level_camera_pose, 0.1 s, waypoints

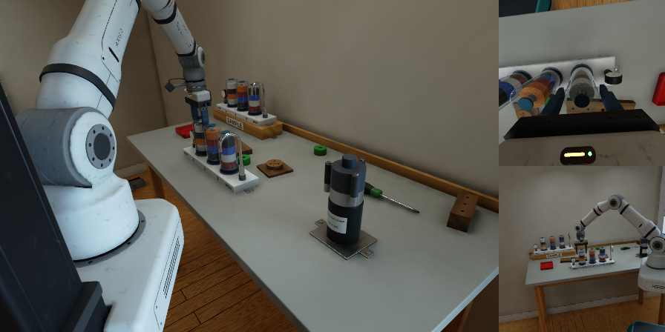R -189 332 1035, 0 100 0, -54 0 84, 67. Base. Camera 465, -3 44 90, 100 6 0
R453583509500600500446500584067 B500500500

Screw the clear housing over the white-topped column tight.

R453583509500600500425500566067
